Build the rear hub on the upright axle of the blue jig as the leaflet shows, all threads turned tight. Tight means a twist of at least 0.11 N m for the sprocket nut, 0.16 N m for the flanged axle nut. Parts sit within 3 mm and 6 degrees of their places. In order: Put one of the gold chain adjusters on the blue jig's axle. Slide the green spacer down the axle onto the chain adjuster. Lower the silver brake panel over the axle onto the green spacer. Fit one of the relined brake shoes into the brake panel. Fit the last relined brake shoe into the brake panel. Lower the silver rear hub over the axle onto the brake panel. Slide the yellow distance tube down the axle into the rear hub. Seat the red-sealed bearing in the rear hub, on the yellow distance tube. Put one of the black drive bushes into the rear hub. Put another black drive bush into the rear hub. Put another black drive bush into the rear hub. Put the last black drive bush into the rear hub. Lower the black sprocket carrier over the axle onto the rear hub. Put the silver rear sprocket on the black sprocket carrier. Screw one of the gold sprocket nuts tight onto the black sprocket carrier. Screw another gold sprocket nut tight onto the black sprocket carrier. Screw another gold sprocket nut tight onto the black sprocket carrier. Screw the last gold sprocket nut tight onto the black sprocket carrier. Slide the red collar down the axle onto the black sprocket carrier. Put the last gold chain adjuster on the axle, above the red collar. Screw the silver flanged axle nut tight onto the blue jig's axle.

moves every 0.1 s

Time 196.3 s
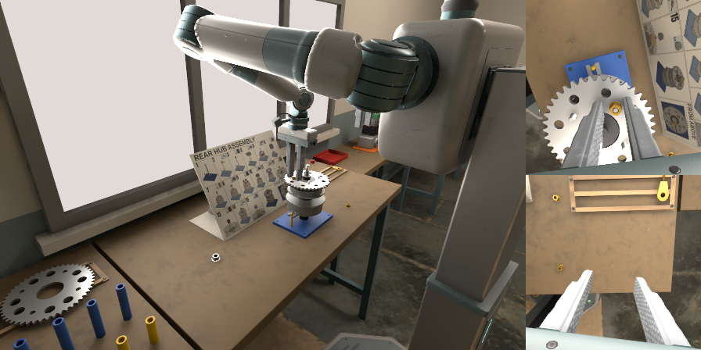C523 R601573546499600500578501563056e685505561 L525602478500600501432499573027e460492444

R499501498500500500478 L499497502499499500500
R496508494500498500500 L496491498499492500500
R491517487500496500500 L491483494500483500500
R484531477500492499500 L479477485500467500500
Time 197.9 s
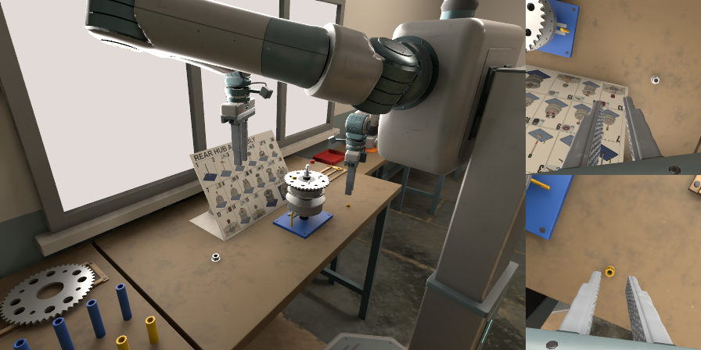C523 R583631505500600500540500592034e639541566 L480576450501600500473501404027e446487377

R502526491 L482486486499475501500
R502514497 L491491493
hold
R501501500 L500498499500499500500
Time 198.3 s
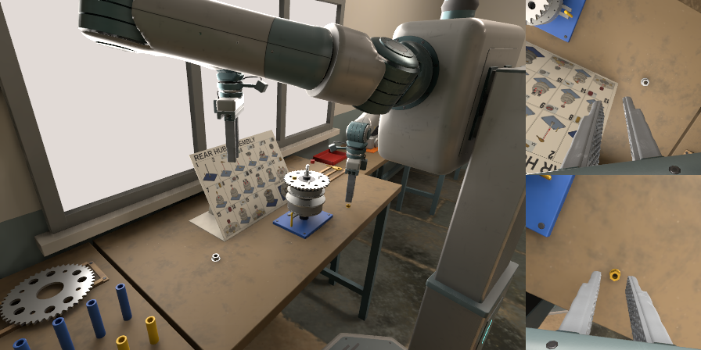C523 R583636504500600500538500593034e638546564 L477574447500600500488500401027e446488370

hold
hold
hold
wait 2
R502500501 L503499501
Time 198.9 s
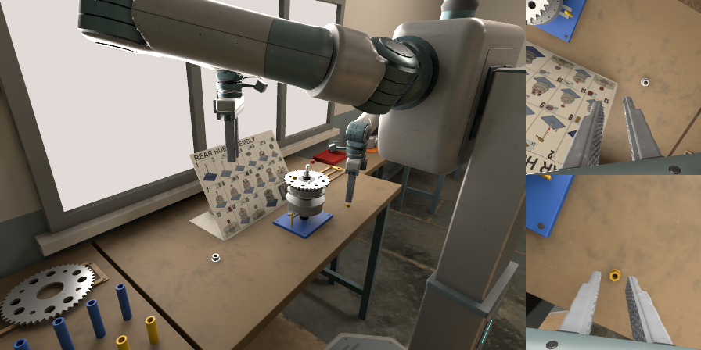C523 R583636504500600500538500593034e638546564 L477574447500600500488500401027e446488370

hold
hold
hold
hold
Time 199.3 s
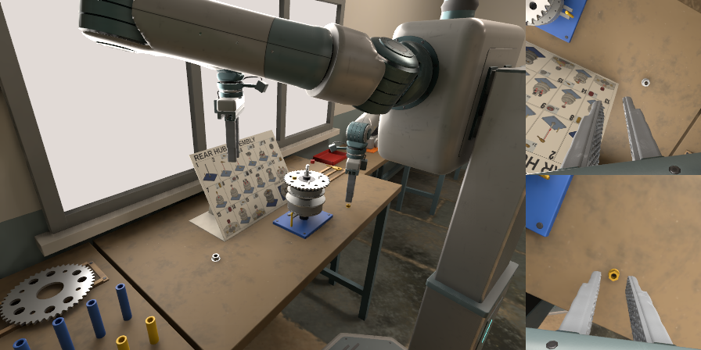C523 R583636504500600500538500593034e639546564 L477574448500600500488500401027e446488370

R501507499500502500500
R501515500500503500500
R501521500500503500500
R502520500500502500500
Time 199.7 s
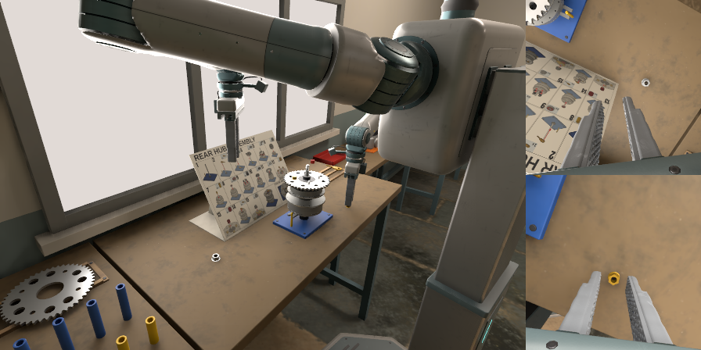C523 R583641504500600500540500591034e639548564 L477574448500600500488500401027e446488370

R501514500
hold
R501502499
hold
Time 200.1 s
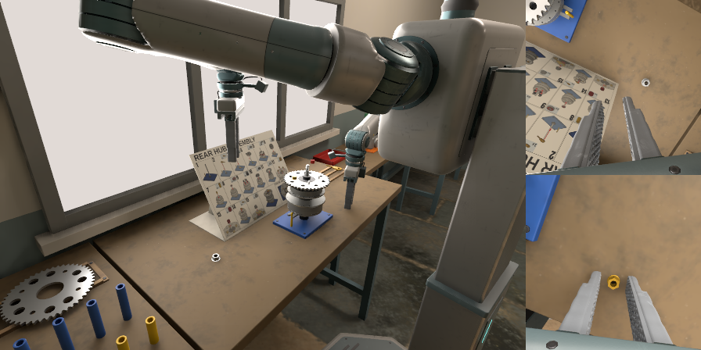C523 R583644504500600500541500591034e639551563 L477574448500600500488500401027e446488370

R501499500500500500466
R501499500
hold
hold
hold
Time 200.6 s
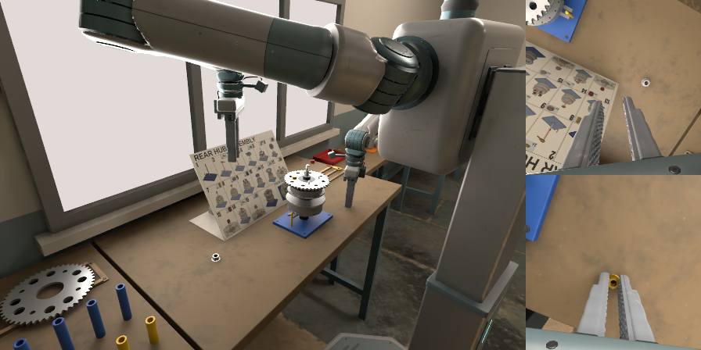C523 R583644504500600499541500591013e639550563 L477574448500600500488500401027e446488370

hold
R500488499
R498473499500498500500
R492452498500486500500
R484437496500471500500
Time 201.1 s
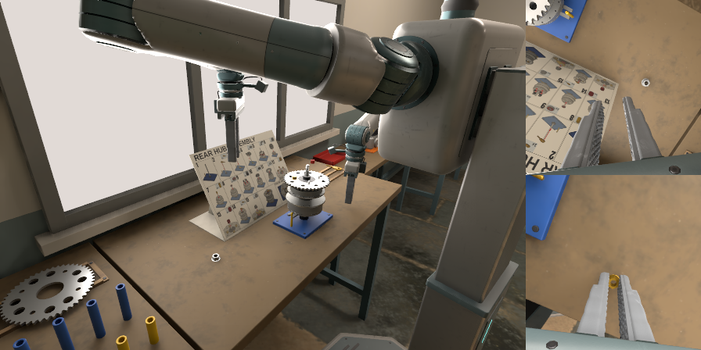C523 R582637504500600500538500593013e638547564 L477574448500600500488500401027e446488370

R474428493500460500500
R466426489500455500500
R460430481500453499500
R455435472500451499500
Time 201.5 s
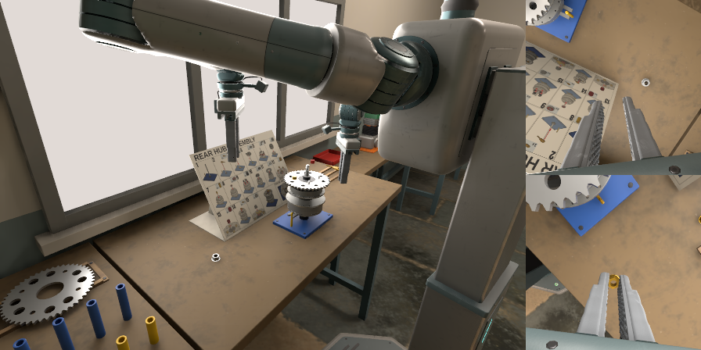C523 R572613501500600500491500600013e623527567 L477574448500600500488500401027e446488371

R452444462500450500500
R451452455500451500500
R453464453500456500500e429467469 Le500500503
R458474457500463500500e438475469
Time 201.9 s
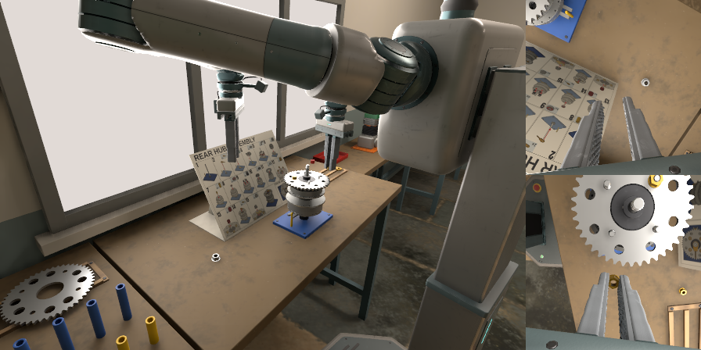C523 R556597488501600500440500580013e597513560 L477574448500600500488500401027e446488371

R468484467499474501500 L502498500
R479490478499484501500
R490495488
hold
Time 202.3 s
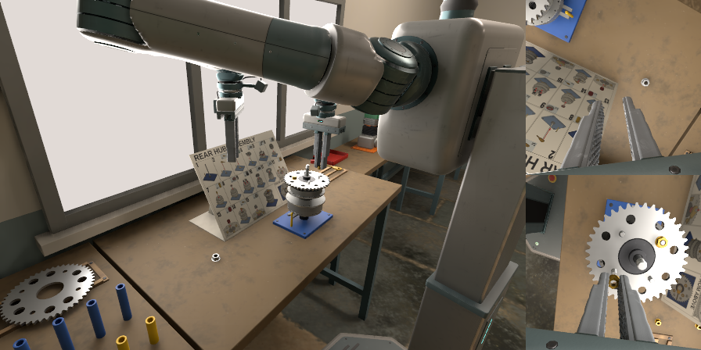C523 R546593480501600500423501564013e585508553 L477574448500600500488500401027e446487371

hold
hold
hold
R502508500
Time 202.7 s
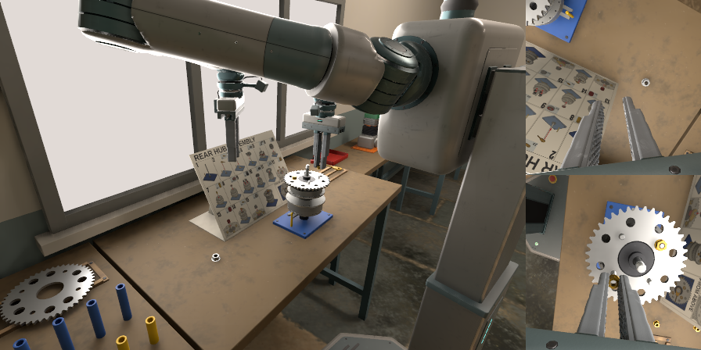C523 R546592479500600499423501563013e585508553 L477574448500600500488500401027e446487371

R503515501500500499500
R503519502
R502517502
R502515501
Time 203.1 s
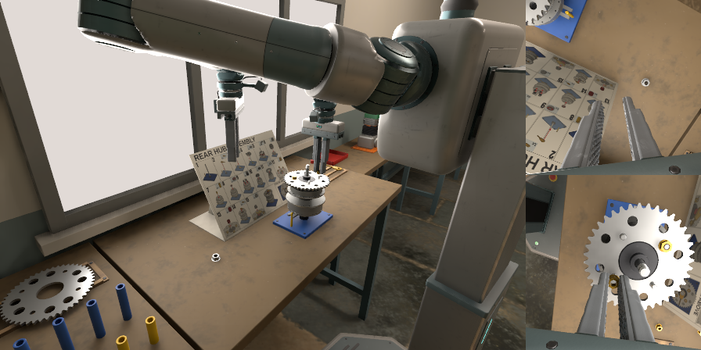C523 R546598480501600499422502563013e585512553 L477574448500600500488500401027e446487371

R502513500
R502509499
hold
hold
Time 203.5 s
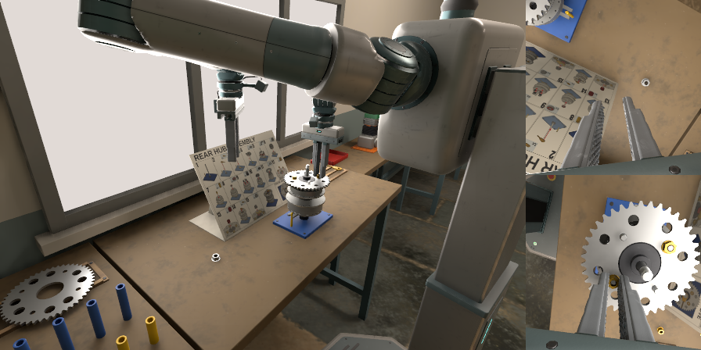C523 R546601480501600500423501563013e584515553 L477574448500600500488500401027e446487371

hold
R501501500500523500500
R501501500500547500500
R501501500500566500500
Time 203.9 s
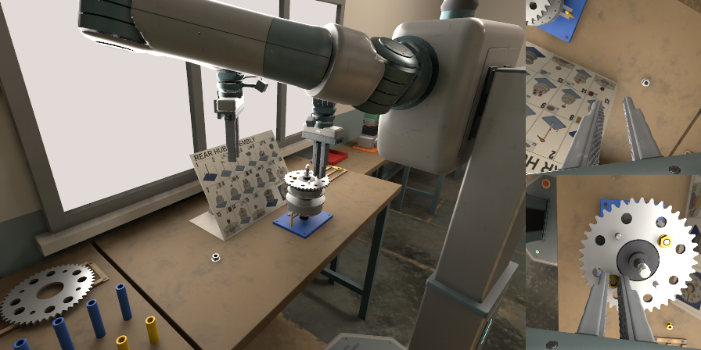C523 R546601480501600499436501577013e585516553 L477574448500600500488500401027e446487371

R502501500500573501500
R501501499500575500500e505516502
R501501499500575500500
R501501499500576500500
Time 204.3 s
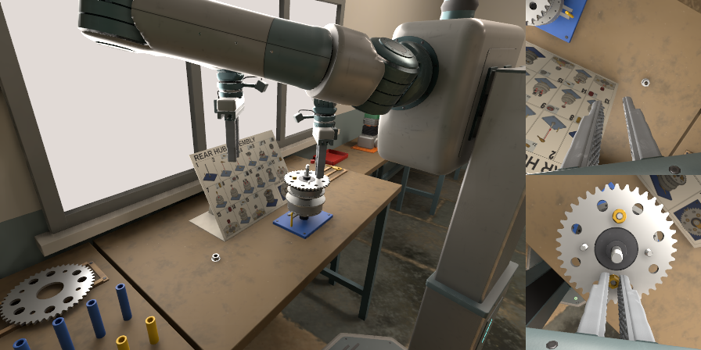C523 R546601480500600499513501599013e586521554 L477574448500600500488500401027e446488371

R501501500500576500500
R501501500500576500500
R501501500500575500500
R501501500500575501500
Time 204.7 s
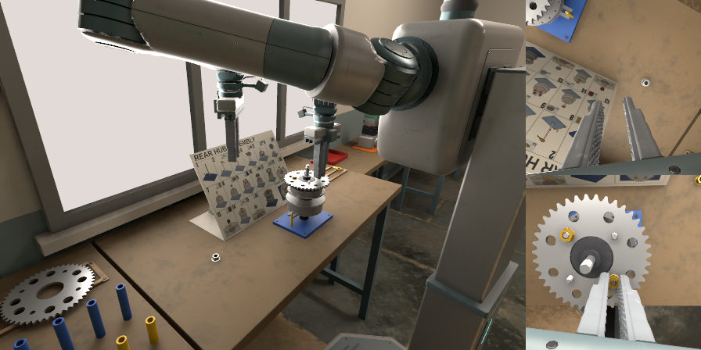C523 R546601479500600499583501556013e588527554 L477574448500600500488500401027e446488371

R501501500500575501500
R501501500500576501500
R501501500500576500500
R501501500500576500500e504520497
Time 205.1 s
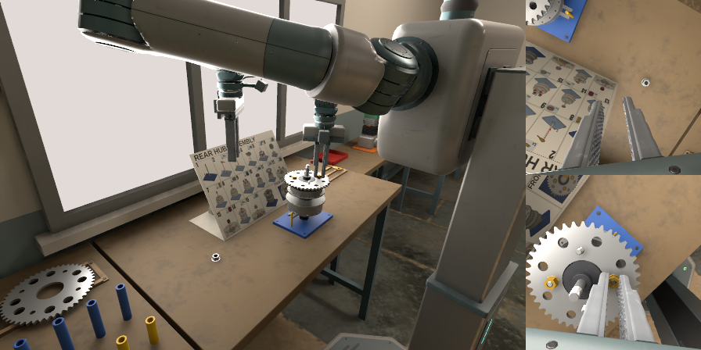C523 R546601479499600500597501475013e589534553 L477574448500600500488500401027e446488371

R501501501500575500500
R501501501500576501500
R501501501501577500500
R501501501501578500500
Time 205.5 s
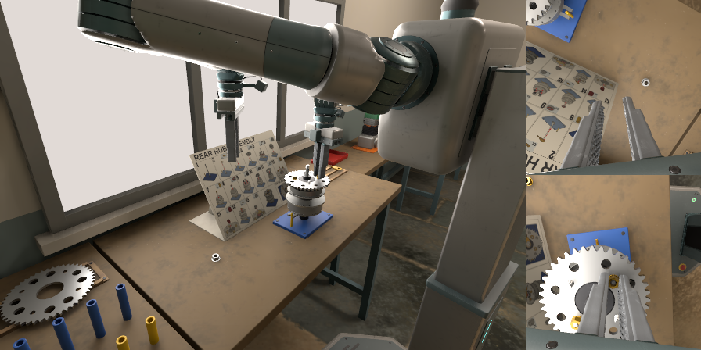C523 R546601480499600500545500411013e590541552 L477574448500600500488500401027e446487371

R501501501501579500500
R501501501501579500500
R501501501501579500500
R501501501501579500500
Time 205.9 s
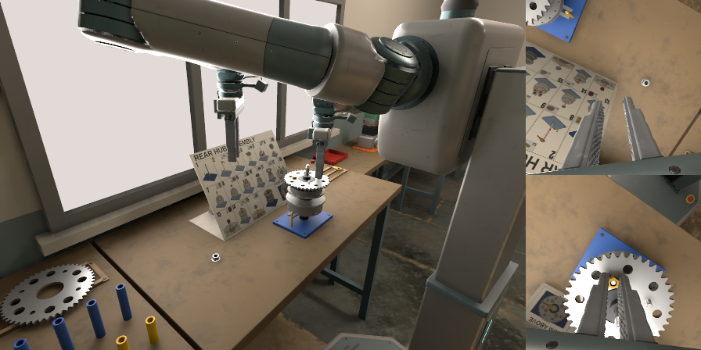C523 R546601480500600501460501408013e591549549 L477574448500600500488500401027e446487371

R502501501501580500500e505525491
R502501501501580500500
R502501501500579500500
R502501501500572500500
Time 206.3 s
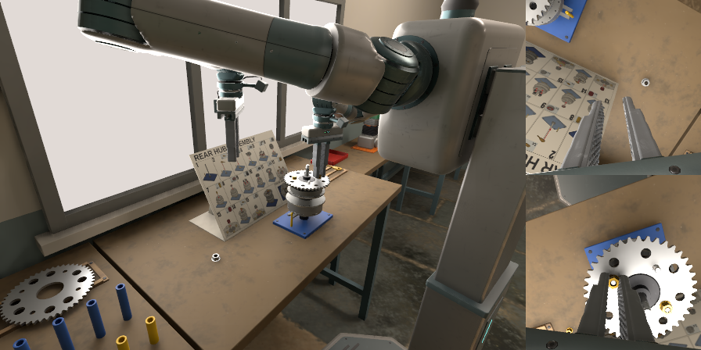C523 R546601480501600500404501473013e593558546 L477574448500600500488500401027e446487371

R502501501500550500500
hold
hold
hold
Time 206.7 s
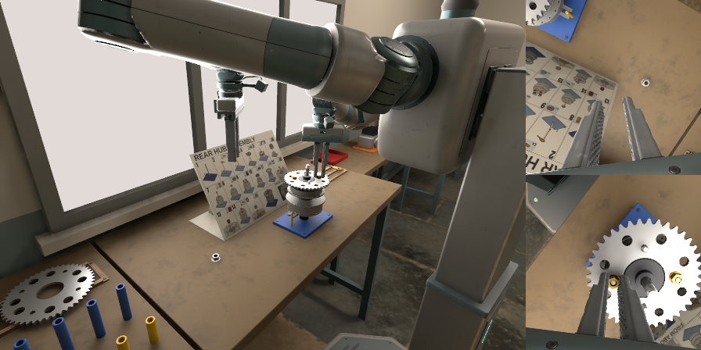C523 R546601480501600500401501516013e594562544 L477574448500600500488500401027e446487371

hold
R501501501501500500510
R501501501501500500509
hold
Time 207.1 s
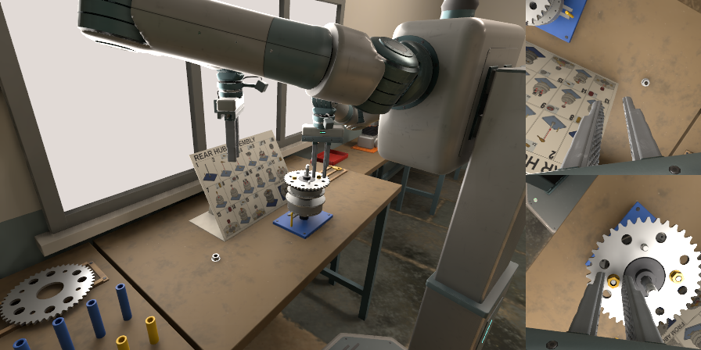C523 R546602480501600500401501517022e594562544 L477574448500600500488500401027e446487371

hold
hold
R502498499500483500500
R502499499500459500500
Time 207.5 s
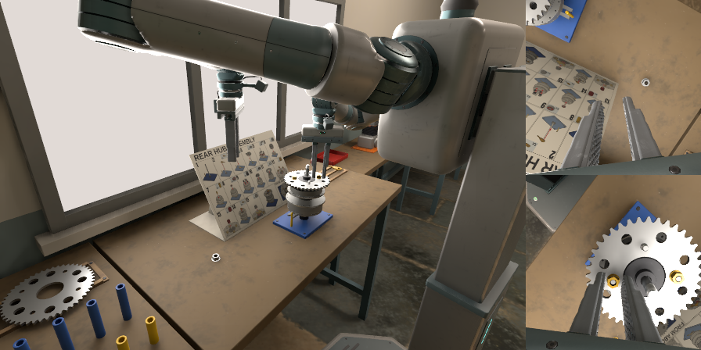C523 R546602480501600501401501513022e594562544 L477574448500600500488500401027e446487371

R501499500500438500500
R501499500500428500500
R501499500500424500500
R501499499499423500500
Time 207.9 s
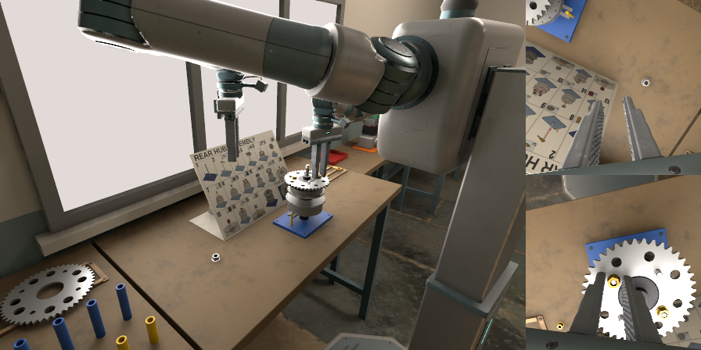C523 R546602480501600501418501443022e592554547 L477574448500600500488500401027e446487371

R502499499499423500500
R502499500500423500500
R502499500500423500500
R501499500500423500500
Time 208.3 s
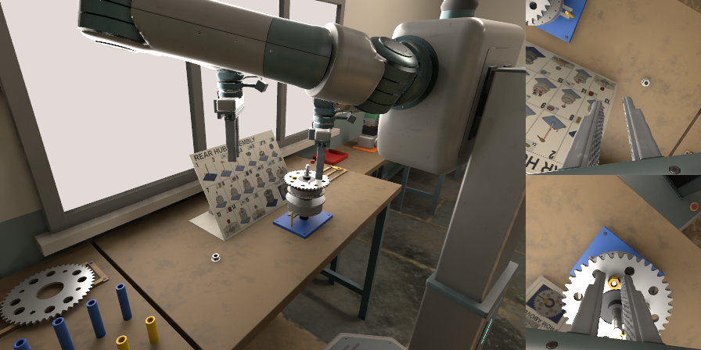C523 R546602480500600501491501400022e591546550 L477574448500600500488500401027e446487371

R501499499500423500500
R501499499500423500500
R502499499500423500500
R502499500499423500500
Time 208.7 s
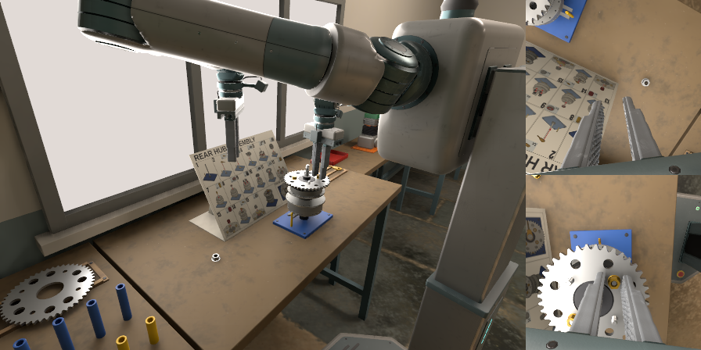C523 R546602480499600501570502429022e590539552 L477574448500600500488500401027e446487371

R502499500499423500500e498475505
R502499500500423500500
R502499500500423500500
R502499499500423500500
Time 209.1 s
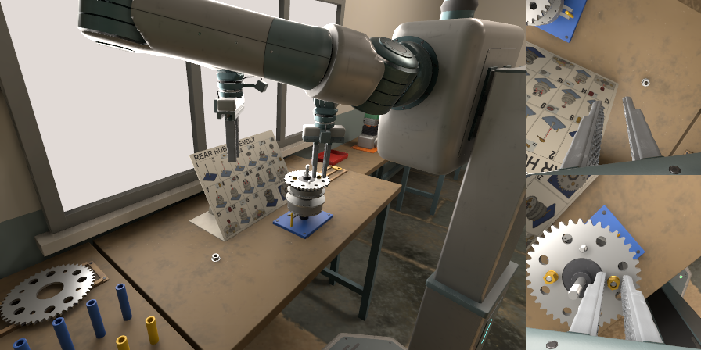C523 R546602480499600500600501508022e589531553 L477574448500600500488500401027e446487371

R502499499500423500500
R501499500500424500500
R501499500500426500500
R502499501500427500500
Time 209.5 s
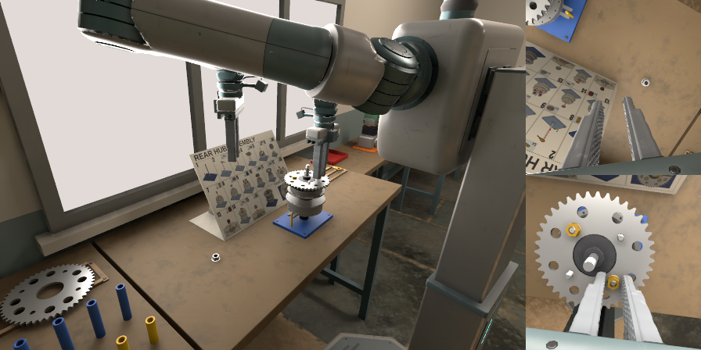C523 R546601480499600499559501581022e588525554 L477574448500600500488500401027e446487371

R502499500500426500500
R502498500500425500500
R502499500500437500500
R501499500500459500500
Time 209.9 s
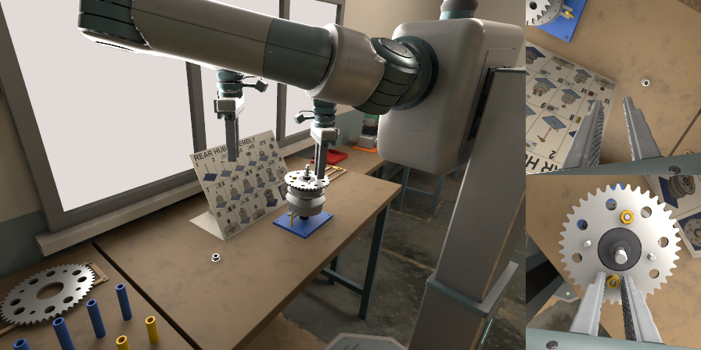C523 R546601480500600499482501598022e586520554 L477574448500600500488500401027e446487371

R501499500500481500478
Re499494500
hold
R502499500
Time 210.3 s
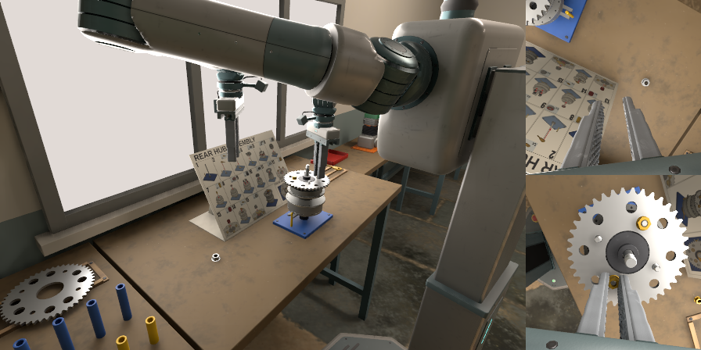C523 R546601480501600499465501594013e586518553 L477574448500600500488500401027e446487371

R502499500500512500500
R502499500500534500500
R502499500500555500500
R502499500500568500500
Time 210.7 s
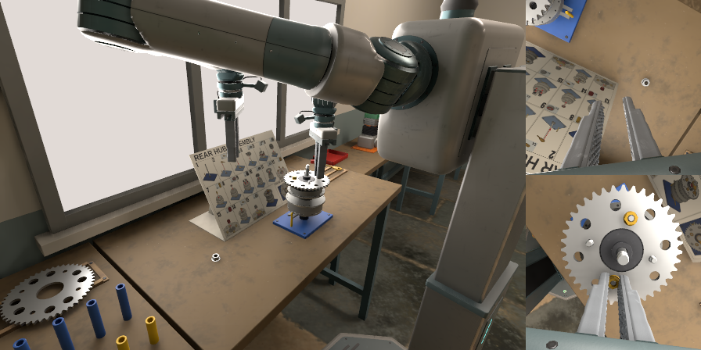C523 R546601480500600499494501600013e586520554 L477574448500600500488500401027e446487371

R502499500500572500500
R501499500500574500500
R501499499500574500500
R501499499500574500500
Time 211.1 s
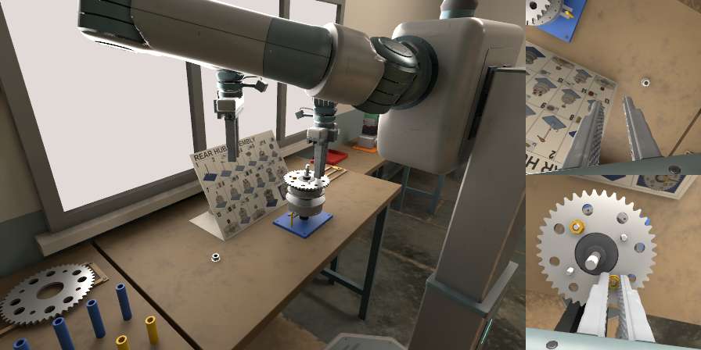C523 R546601480500600499569501573013e588526554 L477574448500600500488500401027e446487371

R501500499500574500500e503517499
R501500499500575500500
R501500500500576500500
R501500500500577500500
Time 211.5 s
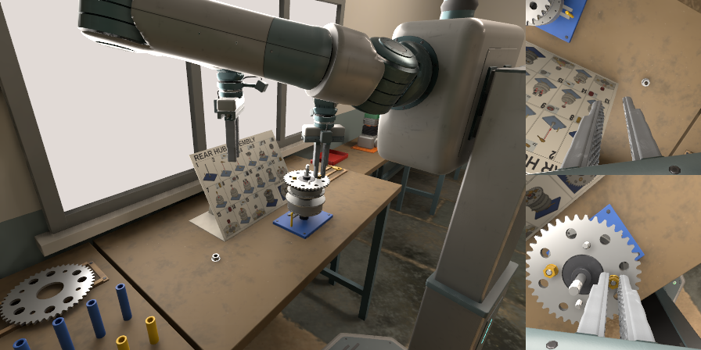C523 R546601480499600500600501497013e589532553 L477574448500600500488500401027e446487371

R501500500500577500500
R501500500500577501500
R501500500500577501500
R501500500500578501500
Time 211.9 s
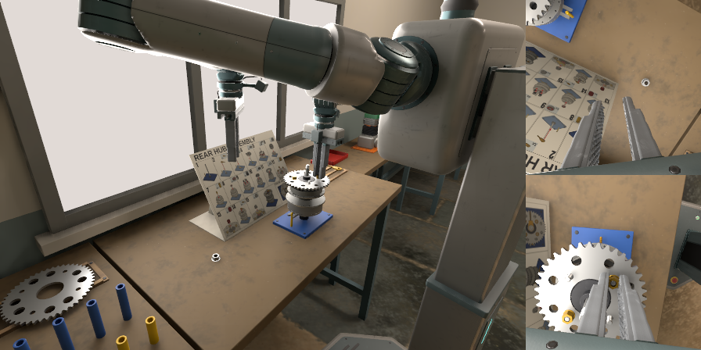C523 R546601480499600501562501422013e590539552 L477574448500600500488500401027e446487371

R501500500500578500500e503521495
R501500500500578500500
R501500500500577500500
R501500500500577500500
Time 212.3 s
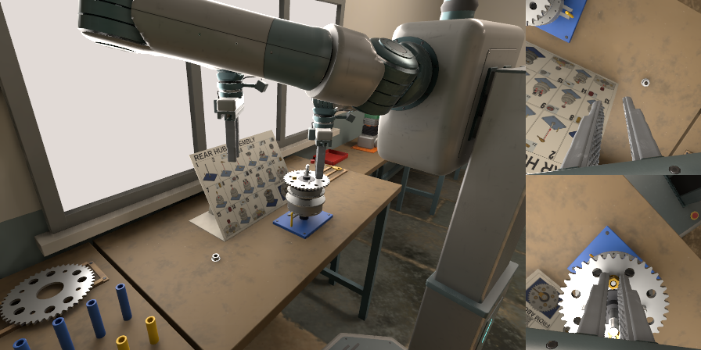C523 R546601480500600501479501402013e591547550 L477574448500600500488500401027e446488371

R501500500500577500500
R502500500501578500500
R502500500501578500500
R502500500501578500500
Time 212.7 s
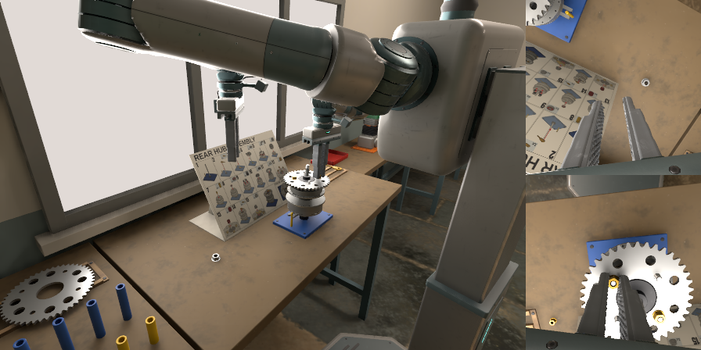C523 R546601480501600501411501454013e592555547 L477574448500600500488500401027e446488371

R502500500500572500500
R502500500500550500500
R502500500500527500500
hold
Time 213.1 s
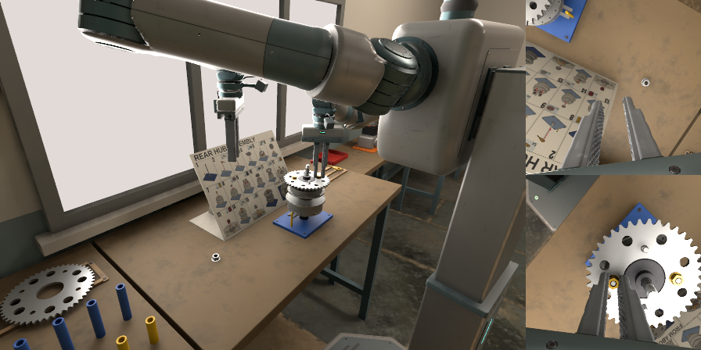C523 R546602480501600500401501516013e594562544 L477574448500600500488500401027e446488371

hold
hold
R502499500500500500510
R502499500500500500509
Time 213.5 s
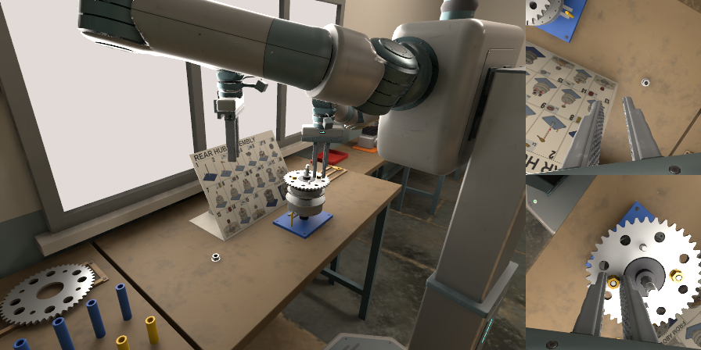C523 R546602480501600500402501518023e594562544 L477574448500600500488500401027e446488371

hold
R501499499500485500500
R501499499500461500500
R501499499500440500500
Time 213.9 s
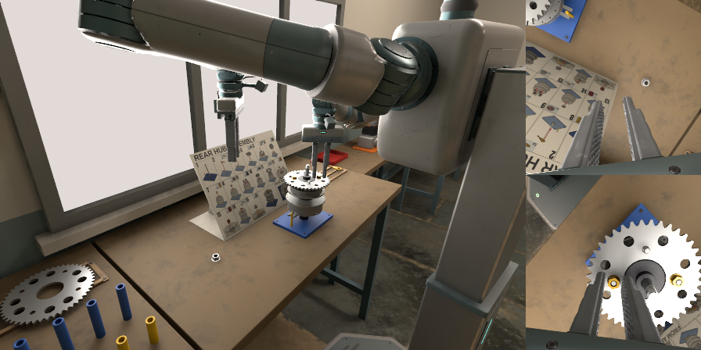C523 R546602480501600500400501504022e593561545 L477574448500600500488500401027e446488371

R501499500500428500500
R501499500500424500500
R501499500500423500500
R501499500500423500500
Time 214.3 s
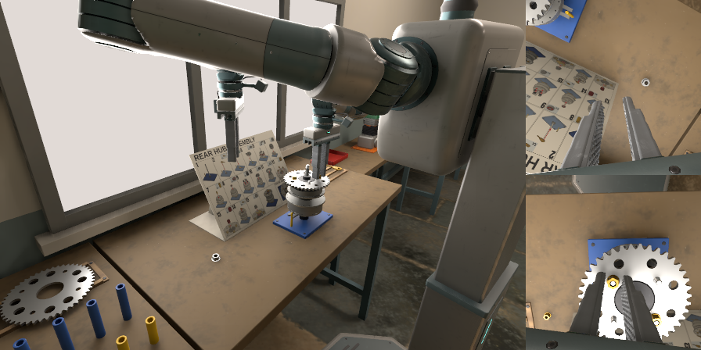C523 R546602480501600501430502429022e591552548 L477574448500600500488500401027e446488371

R501499500499423500500
R501499500499423500500e498473509
R502499499499423500500
R502499499499423500500
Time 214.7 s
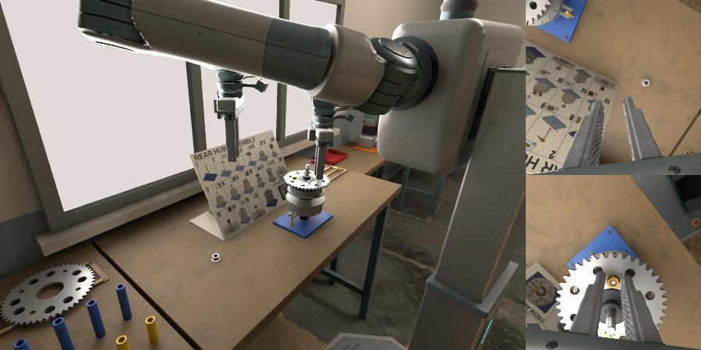C523 R546602480500600501509501400022e590544551 L477574448500600500488500401027e446487371

R502500499500423500500
R501499500500423500500
R501499500500423500500
R502499500499423500500
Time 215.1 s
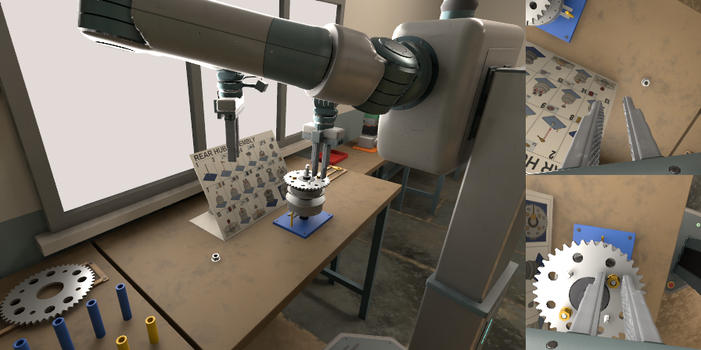C523 R546602480499600501582501443022e589537552 L477574448500600500488500401027e446487371

R502499499499423500500
R502499499499423500500e498477504
R502499500500423500500
R502499500500423500500
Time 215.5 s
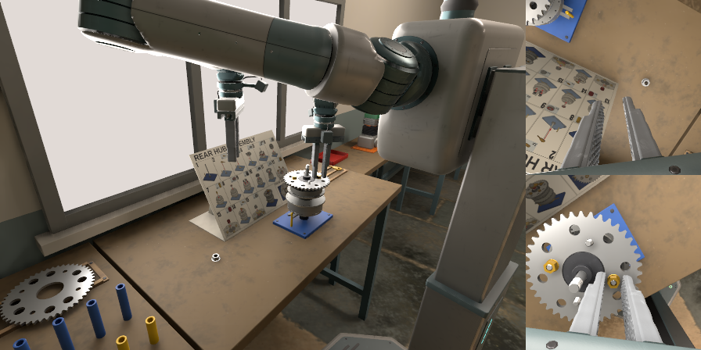C523 R546602480499600499597501526022e588529554 L477574448500600500488500401027e446487371

R502499500500424500500
R502499500500426500500
R502499500500426500500
R502500500500426500500
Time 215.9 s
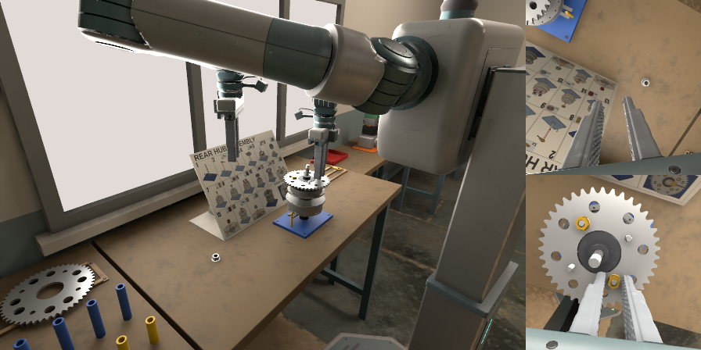C523 R546602480500600499544501590022e587524554 L477574448500600500488500401027e446487371

R501499500500425500500
R501500500500435500500e496482500
R501499500500457500500
R502499500500479500478
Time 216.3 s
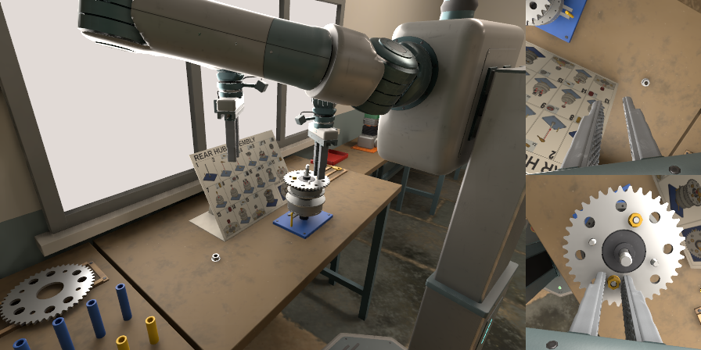C523 R546602480501600499472501596022e586518553 L477574448500600500488500401027e446488371

hold
hold
hold
R502499500500511500500
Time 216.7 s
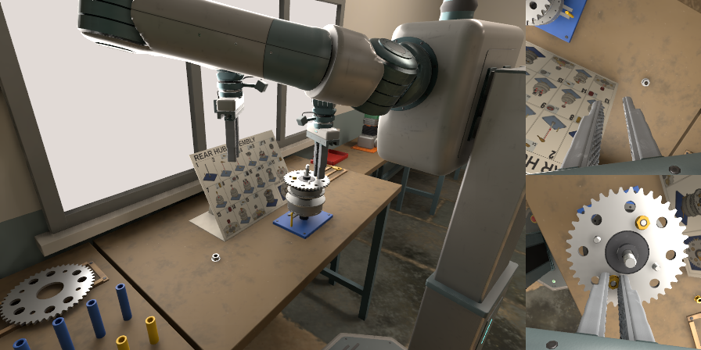C523 R546602480501600499467501594013e585517553 L477574448500600500488500401027e446488371

R502499499500534500500
R502499499500556500500
R502499499500568500500
R501499499500572500500
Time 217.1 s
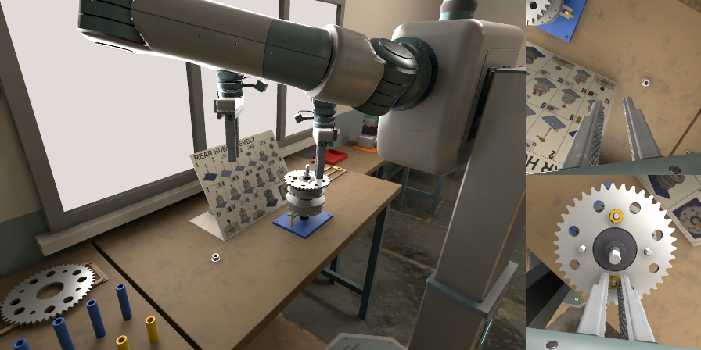C523 R546602480500600499515501599013e586521554 L477574448500600500488500401027e446488371

R501499499500573500500
R501499499500574500500
R501499500500575501500
R501499500500576501500
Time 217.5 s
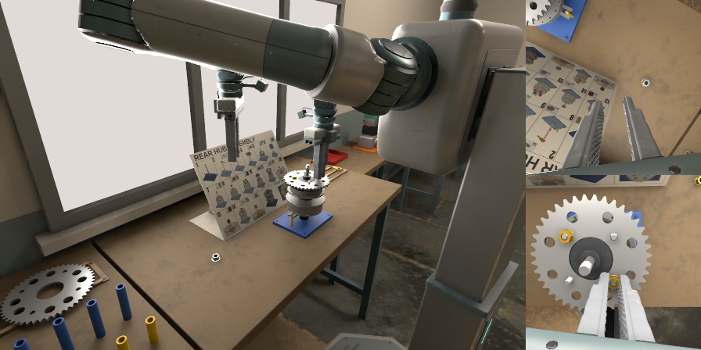C523 R546602480500600500583500556013e588527554 L477574448500600500488500401027e446488371

R501499500500577501500
R501499500500577501500e504518498
R501499500500577501500
R501499500500577501500
